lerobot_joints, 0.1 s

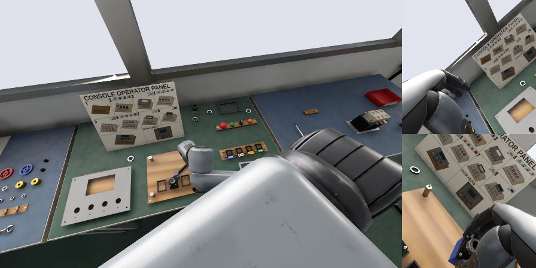R joints -14 38 -50 132 -20 -75 62, 363 -125 110, 0 -1 -100, 100 -5 0, 35, tips 16 21 123, 26 72 125, 6 72 124, -13 42 56. L joints -17 76 49 129 98 -86 4, 420 390 470, -1 0 -100, -91 42 1, 96, tips 17 13 122, 29 -106 123, 6 -107 125, -18 -107 121. Torso joints 826. Base. Head -33 57. Camera 109 -38 717, 45 -29 -84, -54 -84 0
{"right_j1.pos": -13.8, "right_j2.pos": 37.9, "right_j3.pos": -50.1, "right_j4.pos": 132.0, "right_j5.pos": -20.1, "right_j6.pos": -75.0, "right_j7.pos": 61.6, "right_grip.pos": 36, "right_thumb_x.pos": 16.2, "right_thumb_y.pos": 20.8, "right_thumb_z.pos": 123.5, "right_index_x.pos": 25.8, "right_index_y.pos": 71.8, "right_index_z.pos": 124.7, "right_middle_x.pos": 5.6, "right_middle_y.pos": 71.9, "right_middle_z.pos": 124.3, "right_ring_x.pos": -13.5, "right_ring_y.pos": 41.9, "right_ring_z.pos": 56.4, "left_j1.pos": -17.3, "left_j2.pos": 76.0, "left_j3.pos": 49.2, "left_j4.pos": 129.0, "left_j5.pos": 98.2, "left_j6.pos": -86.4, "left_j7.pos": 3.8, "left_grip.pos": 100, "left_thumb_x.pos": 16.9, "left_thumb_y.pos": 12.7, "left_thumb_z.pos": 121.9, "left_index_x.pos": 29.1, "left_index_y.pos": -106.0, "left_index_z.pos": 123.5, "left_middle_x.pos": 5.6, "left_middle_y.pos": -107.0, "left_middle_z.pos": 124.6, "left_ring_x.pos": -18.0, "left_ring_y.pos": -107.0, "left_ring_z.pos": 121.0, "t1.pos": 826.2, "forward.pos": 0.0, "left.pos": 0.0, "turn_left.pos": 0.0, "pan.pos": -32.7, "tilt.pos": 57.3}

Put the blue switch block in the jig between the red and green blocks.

{"right_j1.pos": -17.7, "right_j2.pos": 28.9, "right_j3.pos": -57.7, "right_j4.pos": 126.9, "right_j5.pos": -34.7, "right_j6.pos": -81.5, "right_j7.pos": 71.8, "right_grip.pos": 21, "right_thumb_x.pos": 18.2, "right_thumb_y.pos": 40.6, "right_thumb_z.pos": 118.6, "right_index_x.pos": 24.8, "right_index_y.pos": 61.3, "right_index_z.pos": 122.6, "right_middle_x.pos": 5.6, "right_middle_y.pos": 62.7, "right_middle_z.pos": 121.6, "right_ring_x.pos": -13.3, "right_ring_y.pos": 42.0, "right_ring_z.pos": 56.3, "left_j1.pos": -17.2, "left_j2.pos": 76.0, "left_j3.pos": 49.1, "left_j4.pos": 129.1, "left_j5.pos": 98.2, "left_j6.pos": -86.3, "left_j7.pos": 3.9, "left_grip.pos": 100, "left_thumb_x.pos": 16.8, "left_thumb_y.pos": 12.6, "left_thumb_z.pos": 122.0, "left_index_x.pos": 29.1, "left_index_y.pos": -106.0, "left_index_z.pos": 123.5, "left_middle_x.pos": 5.6, "left_middle_y.pos": -106.9, "left_middle_z.pos": 124.6, "left_ring_x.pos": -18.0, "left_ring_y.pos": -107.0, "left_ring_z.pos": 121.0, "t1.pos": 826.3, "forward.pos": -0.1, "left.pos": 0.0, "turn_left.pos": 0.0, "pan.pos": -32.6, "tilt.pos": 57.3}
